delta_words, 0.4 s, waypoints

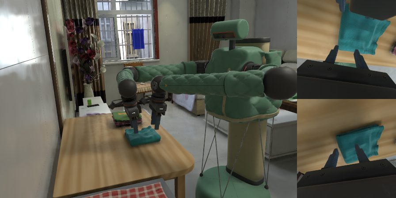R -88 405 1068, 8 99 15, -29 -12 95, 51. L 14 404 1099, -15 99 7, -28 -11 95, 49. Camera 493, -1 24 97, 100 5 0

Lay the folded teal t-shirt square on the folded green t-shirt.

R right 7 down 13 near 20 tipaway 3 tipleft 1 L right 6 down 14 near 21 tipaway 3 tipleft 1 open 3
